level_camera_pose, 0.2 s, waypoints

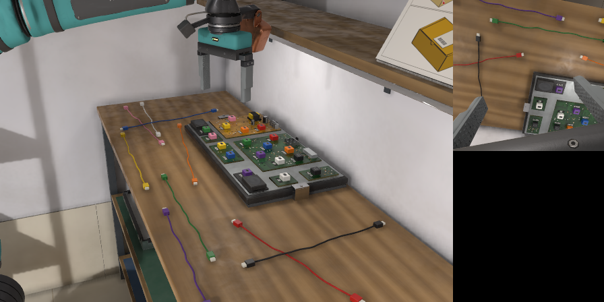R -6 299 969, 0 100 0, -69 0 72, 110. Base. Camera 616, 0 41 91, 100 1 0
R498575492500600500431500572110 B500500500

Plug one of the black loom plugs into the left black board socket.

R498586484493600496435498576069 B500501500
